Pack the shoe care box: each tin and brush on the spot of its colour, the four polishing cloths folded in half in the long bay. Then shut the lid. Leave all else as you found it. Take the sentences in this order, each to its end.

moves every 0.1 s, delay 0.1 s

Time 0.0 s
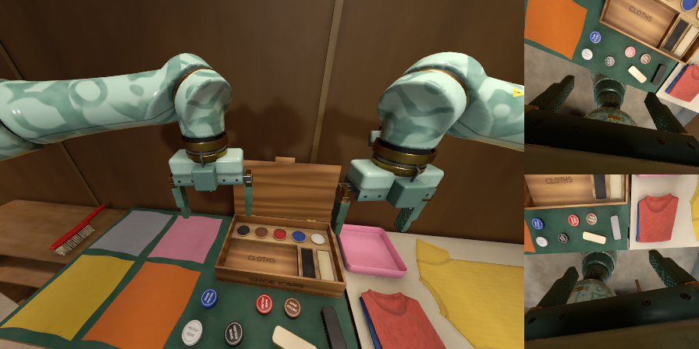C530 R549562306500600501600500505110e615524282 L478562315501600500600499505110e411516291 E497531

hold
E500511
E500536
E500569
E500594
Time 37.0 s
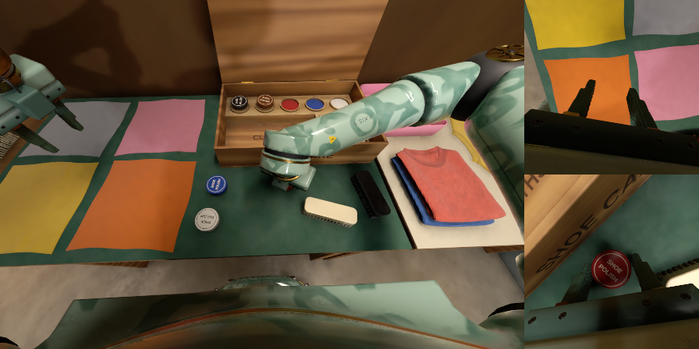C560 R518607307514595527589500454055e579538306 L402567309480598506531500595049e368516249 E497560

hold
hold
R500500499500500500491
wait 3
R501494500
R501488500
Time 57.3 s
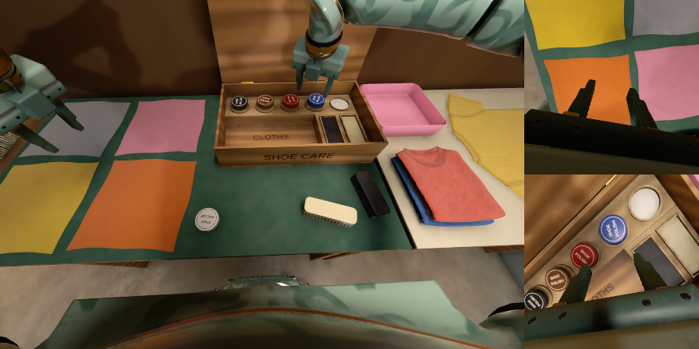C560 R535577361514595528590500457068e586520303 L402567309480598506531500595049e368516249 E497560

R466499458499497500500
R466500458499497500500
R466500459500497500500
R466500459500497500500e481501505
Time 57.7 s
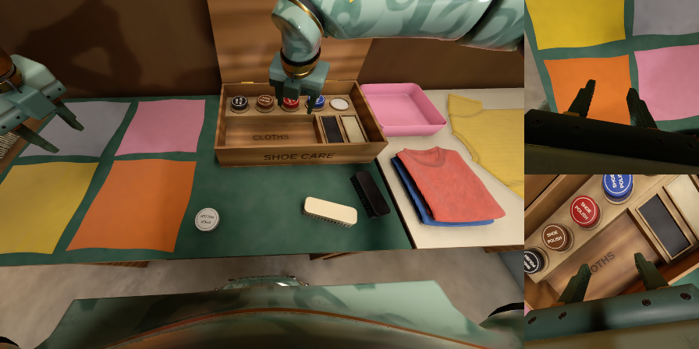C560 R521577344513595529592500461069e583517304 L402567309480598506531500595049e368516249 E497560

R466499458499496501500
R467500458499496501503
R467500459499497500500
R466500459500497500500
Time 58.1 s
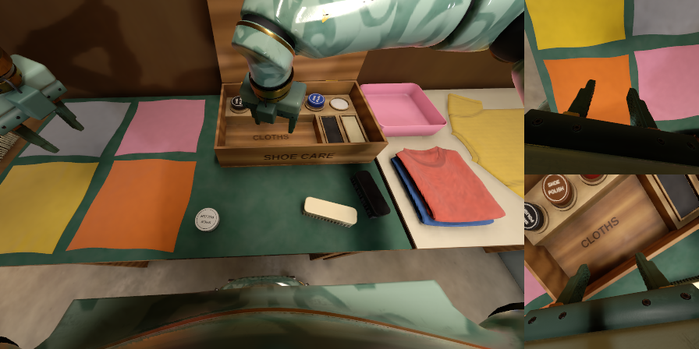C560 R507577327511595529594500466072e574517305 L402567309480598506531500595049e368516249 E497560

R466499459500497500500
R467499459499497500503
R467499459499497500500
R466499459500496501500
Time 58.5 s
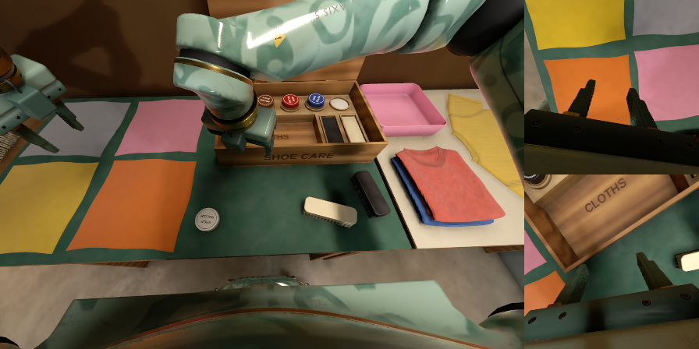C560 R491577308510595530595500470075e556515306 L402567309480598506531500595049e368516249 E497560

R467499459500496500500e460502495
R467499459499497500500e459504493
R467500459499497500500
R467503460500497501503
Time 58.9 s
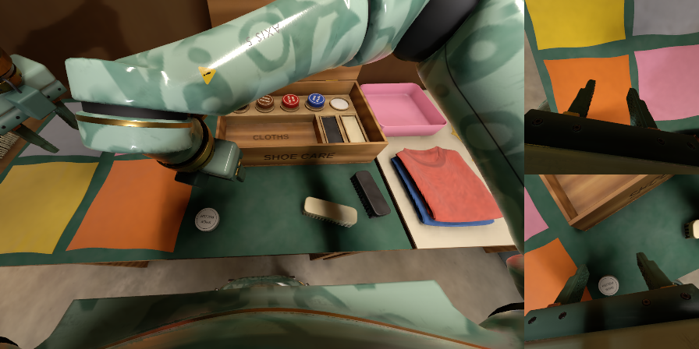C560 R479577294509595530597499474075e543515304 L402567309480598506531500595049e368516249 E497560

R473516466500497501500
R479530474
R489537486
R496536494500499500500e491527500
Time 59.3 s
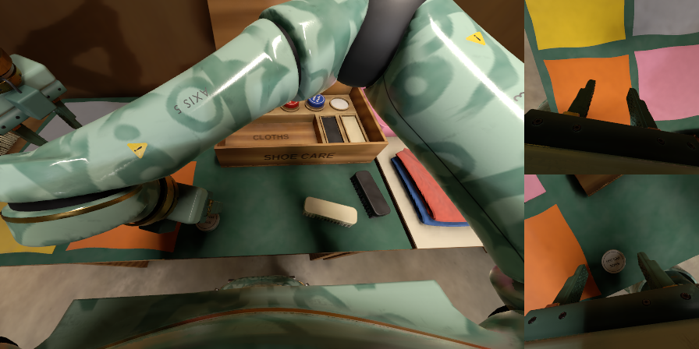C560 R468586281507595530597500477078e527520299 L402567309480598506531500595049e368516249 E497560

R500528499e498522502
R501518499
R500508499
hold
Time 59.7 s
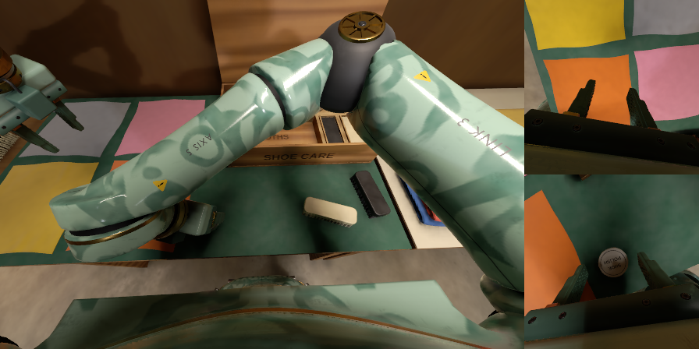C560 R468596280508595530597499478078e525528299 L402567309480598506531500595049e368516249 E497560

hold
hold
R501502500
R500506500500500500497
R500512501
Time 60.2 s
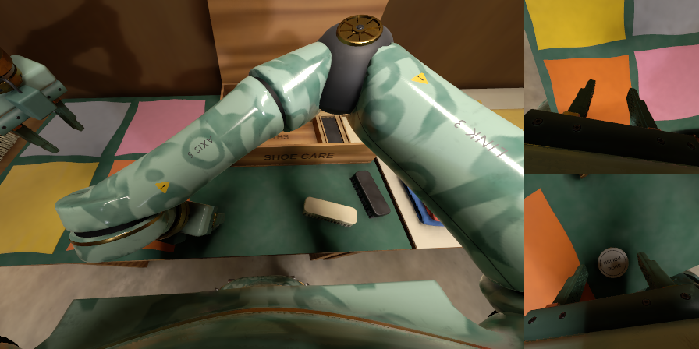C560 R468597281507595530597499478078e525529299 L402567309480598506531500595049e368516249 E497560

R500517501
R500519500
R500519499500500501497
R500514500
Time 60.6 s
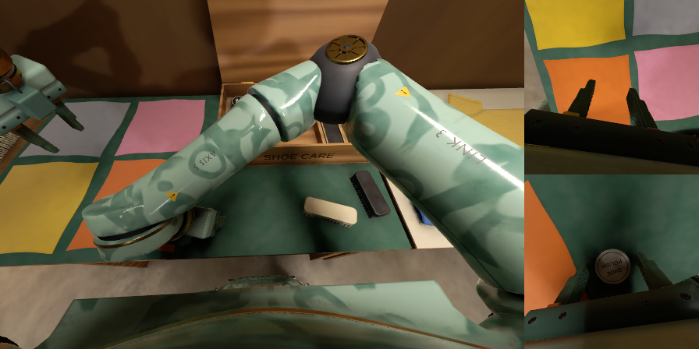C560 R468604281508595530597499478072e524533299 L402567309480598506531500595049e368516249 E497560

R501509500
hold
hold
hold
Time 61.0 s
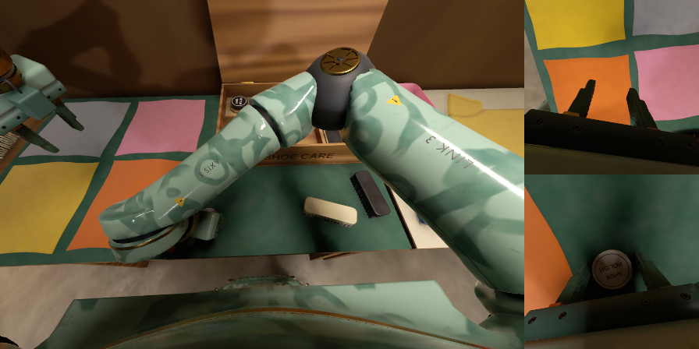C560 R468608281507595530598500478072e524535299 L402567309480598506531500595049e368516249 E497560

R500500500500500500488
hold
hold
R500499499
R500499499500500500488
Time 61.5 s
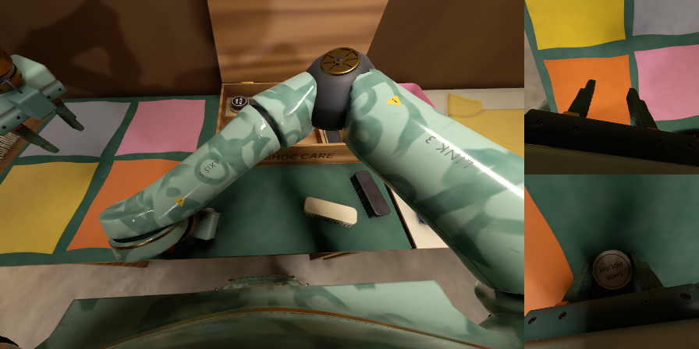C560 R468608281507595530598500478060e524535299 L402567309480598506531500595049e368516249 E497560

hold
hold
hold
R500499499500500500492
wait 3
R501495501
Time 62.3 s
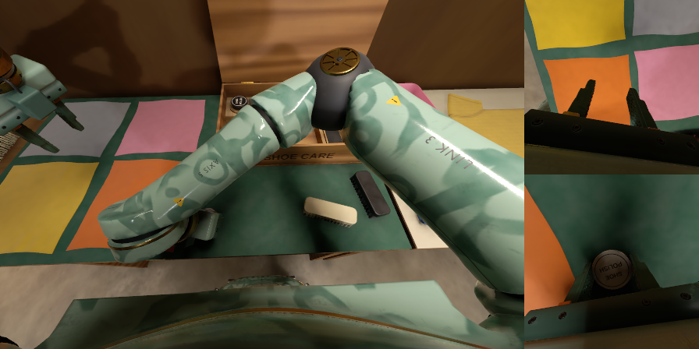C560 R468608281507595530598500478055e524535299 L402567309480598506531500595049e368516249 E497560

R502489502
R504478504
R506469506
R508460508e514476505
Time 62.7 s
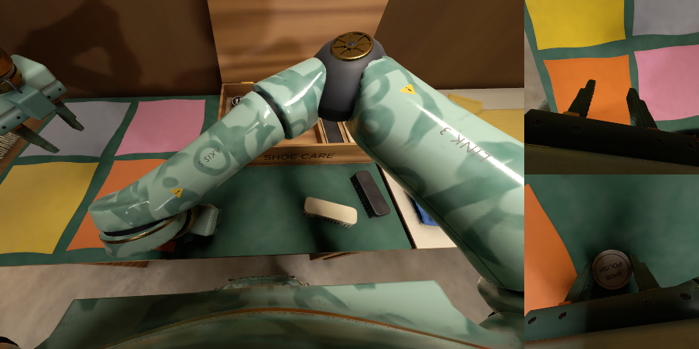C560 R469600282507595530598500478055e526530300 L402567309480598506531500595049e368516249 E497560

R511455511e518472505
R516457517500501499500e523474506
R523464523500502499500e530476507
R530475528500503499500
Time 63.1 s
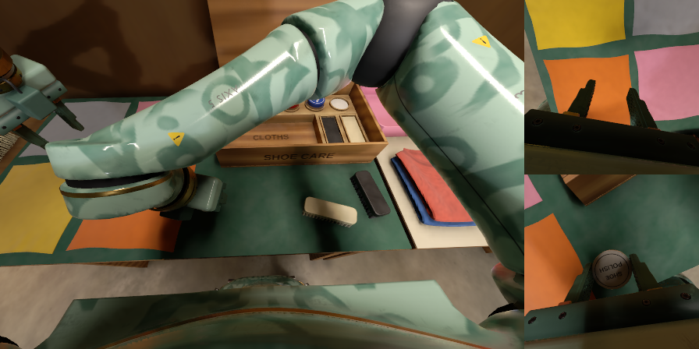C560 R474584288507595530597500477055e533521302 L402567309480598506531500595049e368516249 E497560

R534485532500504500500
R536493534500505500500
R537496535500505499500
R537497535501504499500
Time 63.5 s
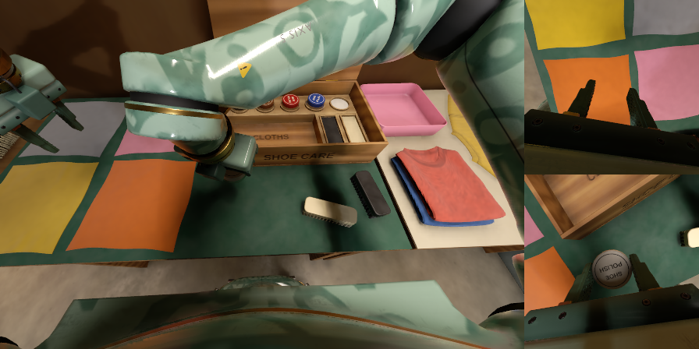C560 R488578301508595529596500472055e550516306 L402567309480598506531500595049e368516249 E497560

R537496534501504499500
R537497534500504500500e540501499
R537496534500505500500e539501497
R537497535500505500500e536501495
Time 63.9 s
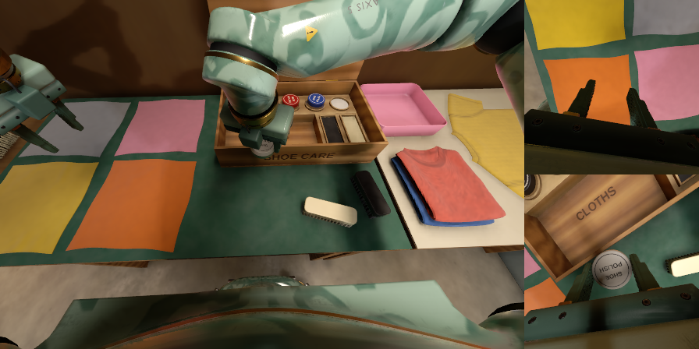C560 R504577315510595528594500466055e567515306 L402567309480598506531500595049e368516249 E497560

R536497534501504499500e532500494
R536498534501504499500
R536499535500504500500
R537500535500504500500
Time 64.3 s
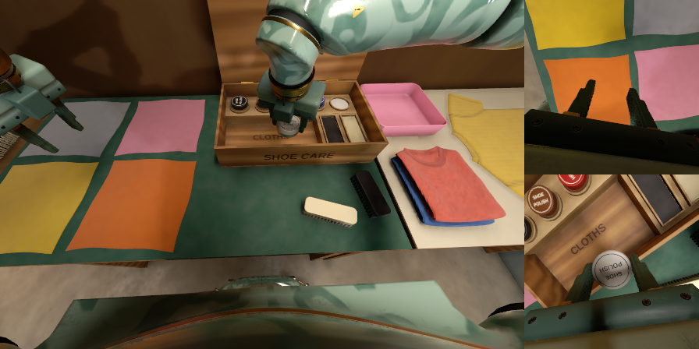C560 R519576330512595528592499461055e581515303 L402567309480598506531500595049e368516249 E497560

R536502534501504500500
R536503534501504499500
R536503535500504500500
R536503535500504500500
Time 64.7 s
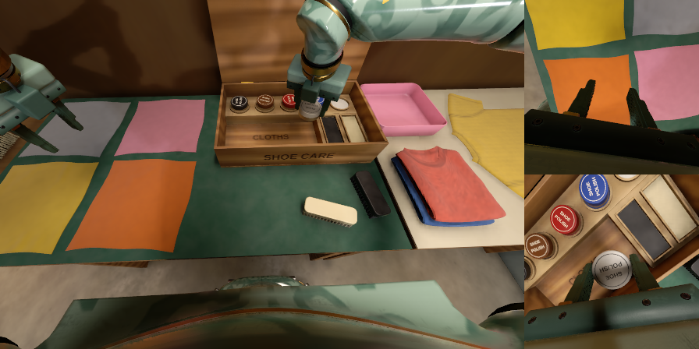C560 R534577345514595527590499455055e591517300 L402567309480598506531500595049e368516249 E497560

R536503535501504500500
R535504535501504499500
R535504535501504499500
R535504535501504500500
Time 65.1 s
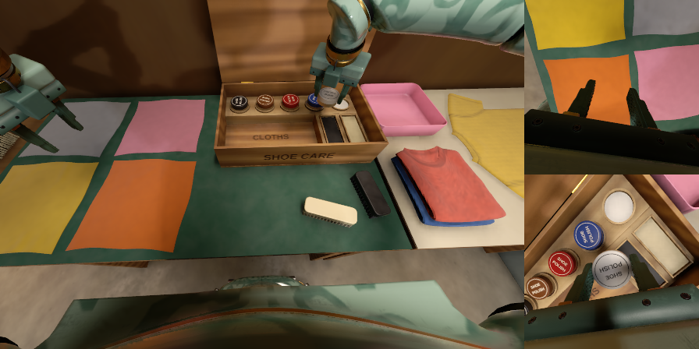C560 R549579359516595526587499450055e596519299 L402567309480598506531500595049e368516249 E497560

R535503534501504500500
R531505530
R525507525501502500500
R517508517
